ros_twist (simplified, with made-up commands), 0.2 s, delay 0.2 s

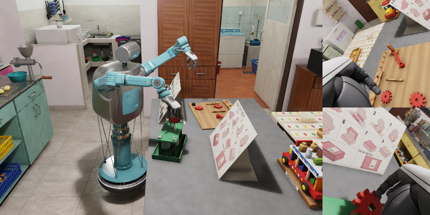R 720 -260 199, 1 2 -100, 99 -12 1, 31, tips 15 15 124, 15 78 125, 7 45 63. L 489 333 316, 0 0 -100, -100 0 0, 15, tips 15 -25 124, 15 -68 125, 6 -44 74. Base. Camera 1433 -1360 854, -54 74 -41, 81 59 -1

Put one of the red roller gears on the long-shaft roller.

right_twist: {linear: {x: 0.001, y: 0.000, z: -0.014}, angular: {x: 0.00, y: 0.00, z: 0.00}}
right_gripper: {position: 0.016}
right_thumb: {thumb_x: 0.000, thumb_y: 0.000, thumb_z: 0.000}
right_index: {index_x: 0.000, index_y: 0.000, index_z: 0.000}
right_middle: {middle_x: 0.000, middle_y: 0.000, middle_z: 0.000}
left_twist: {linear: {x: 0.000, y: 0.000, z: 0.000}, angular: {x: 0.00, y: 0.00, z: 0.00}}
left_gripper: {position: 0.015}
left_thumb: {thumb_x: 0.000, thumb_y: 0.000, thumb_z: 0.000}
left_index: {index_x: 0.000, index_y: 0.000, index_z: 0.000}
left_middle: {middle_x: 0.000, middle_y: 0.000, middle_z: 0.000}
cmd_vel: {linear: {x: 0.000, y: 0.000}, angular: {z: 0.00}}
